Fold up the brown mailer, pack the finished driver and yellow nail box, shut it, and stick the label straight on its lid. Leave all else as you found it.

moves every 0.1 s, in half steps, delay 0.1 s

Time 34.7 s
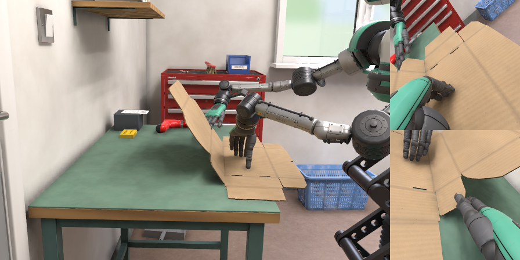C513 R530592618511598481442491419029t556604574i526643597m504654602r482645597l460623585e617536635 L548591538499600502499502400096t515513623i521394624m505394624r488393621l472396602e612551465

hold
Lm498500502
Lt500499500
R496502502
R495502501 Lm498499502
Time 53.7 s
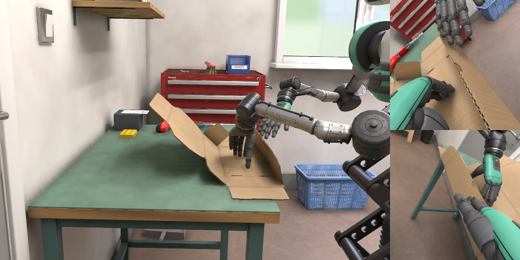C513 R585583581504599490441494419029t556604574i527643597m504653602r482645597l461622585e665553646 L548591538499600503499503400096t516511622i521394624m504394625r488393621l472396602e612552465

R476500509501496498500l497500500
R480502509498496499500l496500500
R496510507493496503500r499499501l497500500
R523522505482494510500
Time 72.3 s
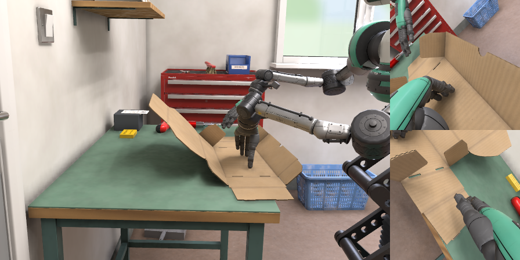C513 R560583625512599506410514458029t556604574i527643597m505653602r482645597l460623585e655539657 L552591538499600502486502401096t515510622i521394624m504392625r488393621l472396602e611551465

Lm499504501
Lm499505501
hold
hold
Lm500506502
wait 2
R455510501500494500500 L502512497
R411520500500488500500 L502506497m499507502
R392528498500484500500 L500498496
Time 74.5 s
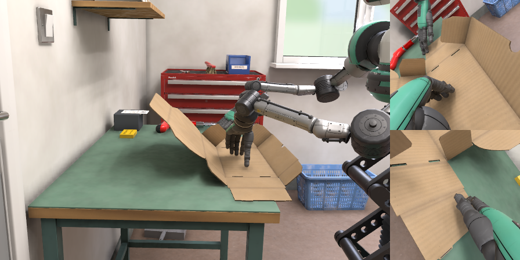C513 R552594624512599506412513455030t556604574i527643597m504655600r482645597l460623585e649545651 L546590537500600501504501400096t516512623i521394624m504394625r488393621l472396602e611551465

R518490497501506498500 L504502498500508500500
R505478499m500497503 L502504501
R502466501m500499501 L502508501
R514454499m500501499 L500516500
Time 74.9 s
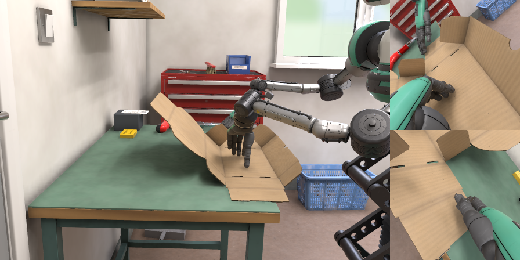C513 R555591624513599506410514458028t556604574i527643597m504652604r482645597l460623585e651543653 L547590537500600501500501400096t516512623i521394624m504394625r488393621l472396602e611551465

R532452498 L501522498
R527468498m500501499 L501522498
hold
Lt500499500
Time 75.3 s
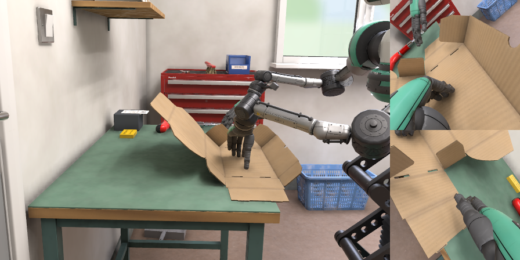C513 R560583624512599506410514458029t556604574i527643597m504653602r482645597l460623585e654539656 L547591537499600503500503400096t515513623i521394624m504394625r488393621l472396602e611551465

hold
Lm499498501
hold
Lt499497501
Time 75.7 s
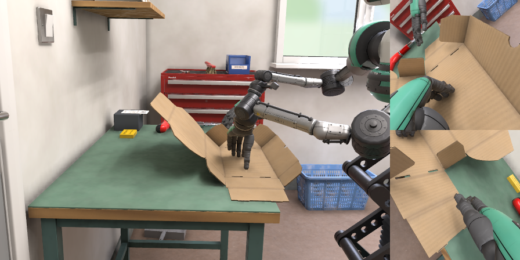C513 R559583624513599506410514458029t556604574i527643597m504654602r482645597l460623585e654539656 L547591537499600503500503400096t515514622i521394624m504394625r488393621l472396602e611551465

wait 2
Lt500497501m499498502
hold
Lt500496501m498498501
R502504501497498501500
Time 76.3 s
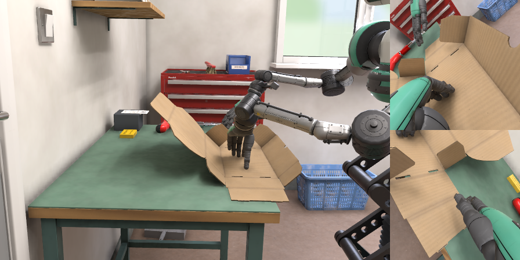C513 R559583624513599506410514458029t556604574i527643597m504654602r482645597l460623585e654539656 L547591537499600504500504400096t515513623i521394624m504394626r488393621l472396602e612551465

R520512505493488508500 Lm498497501
R540518510486478515500
R552524515484472518500 Lt499496501m498497501
R552524515484470518500 Lt499495501
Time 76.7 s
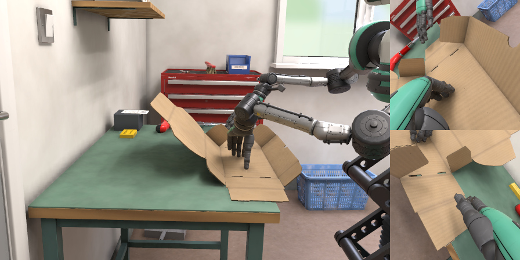C513 R566586625503600500416502446029t556604574i527643597m504654602r482645597l460623585e665535660 L547591537499600504500504400096t515513623i521394624m504394626r488393621l472396602e611551465

R550526514484470518500e569500497 Lm498497500
R550526514484470518500 Lt500494501
R552526515484470518500 Lt500495501
R554528514484472518500 Lm498498500
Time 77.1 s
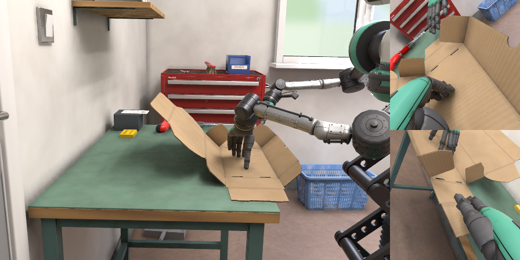C513 R577591628490599488431484430029t556604574i527643597m504654602r482645597l460623585e679537657 L547591536499600503500503400096t515512623i521394624m504393626r488393621l472396602e611551465

R562540509482484517500
R572554504481500516500
R572568497481512516500 Lm498499500
R562578491481516516500
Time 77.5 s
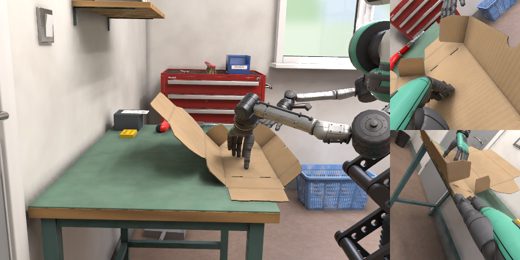C513 R591600628476594475436466431029t556604574i527643597m504654602r482645597l460623585e695547645 L547591536499600503500503400096t515512623i521394624m504393625r488393621l472396602e611551465

R532588482483516516500
R501588475486514512500
R467558473491510506500
R445522476496506502500
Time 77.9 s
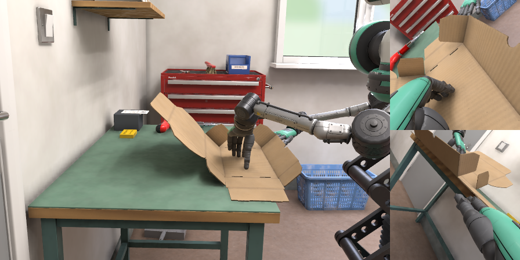C513 R593616624465588469434453442029t556604574i527643597m504654602r482645597l460623585e697557632 L547591536499600503500503400096t515512623i521394624m504393625r488393621l472396602e611551465

R436500478500506500500e462514509
R441492481
R461474488504502498500 Lm498500501
R479452496506500494500
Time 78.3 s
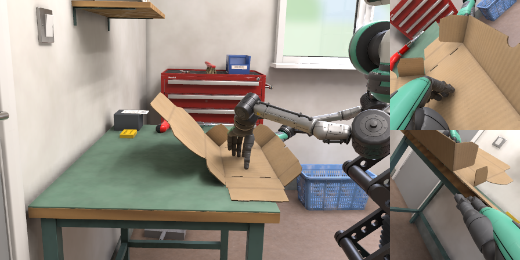C513 R582614620464589470432454443029t556604574i527643597m504654602r482645597l460623585e691559635 L547591536499600503500503400096t515512623i521394624m504393625r488393621l472396602e611551465

R488432500507490492500
R483422497507478492500
R468424483506468494500m500499500
R457436467506464494500
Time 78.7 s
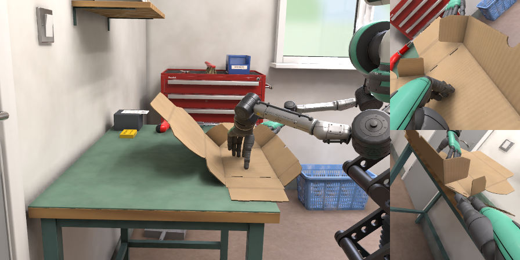C513 R579599619472592471438460432028t556604574i526642598m504653603r482645597l460623585e686552645 L547591537499600503500503400096t515511623i521394624m503393625r488393621l472396602e611551465

R448452455507462492500m500501499 Lm499500501
R441466450510462492500i501501500
R440468457512464491500i501502499 Lm500499501
R447472461518470490500i501501499
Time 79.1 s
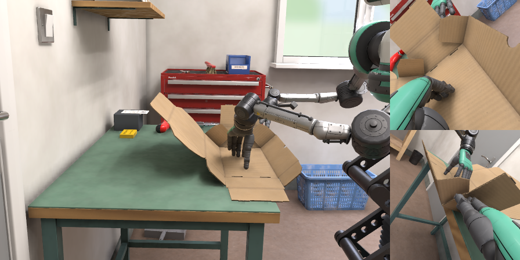C513 R568591609485594471457467416029t556604574i527643597m504653602r482645597l460623585e665550650 L546591537499600503500503400096t515511623i521394624m504393625r488393621l472396602e611551465

R457476471521476492500i501501498m500501498 Lt500497500
R470482484518484494500i500500499m501501498
R496498502500500500500
R524516522482514506500 Lm499500502
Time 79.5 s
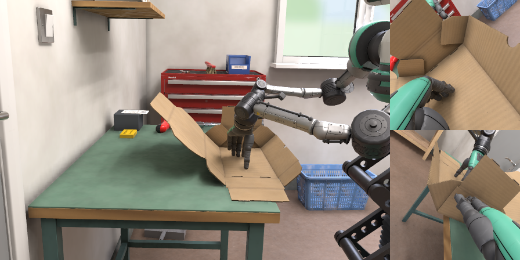C513 R563587606492597479466477409029t556604574i527644596m504653602r482645597l460623585e654548650 L546591537499600503500503400096t516511622i521394624m504393625r488393621l472396602e611551465

R551526547479520508500i500500501m500501499
R564524569487520506500
R569518579500514500500m501500500 Lm499500501
R569514579508506495500
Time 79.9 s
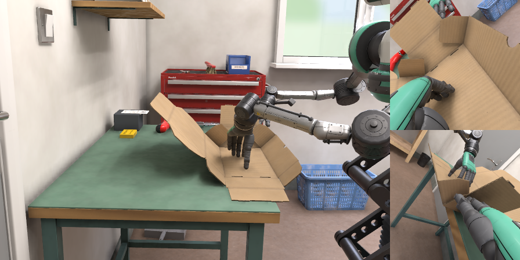C513 R575591618484595472455468417030t556604574i527644597m504654601r482645597l460623585e672547652 L546591537499600503500503400096t515511622i521394624m504393626r488393621l472396602e611551465

R568510576512500491500i500500499m500500501
R562500568515496490500
R536464538523490488500e516444531 Lm499500500
R509428505530484485500e483428544
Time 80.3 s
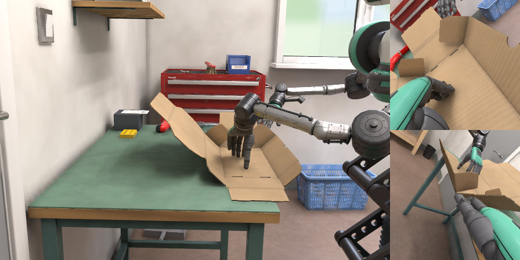C513 R588590631490598482456479413030t556604574i527643596m504654602r482645597l460623585e681539656 L546591537499600503500503400096t515511622i521394624m504394626r488393621l472396602e611551465

R492406486533482485500e460420546
R491412483530484485500i500500501
R495444490518490490500
R498480496508496495500 Lm500500501
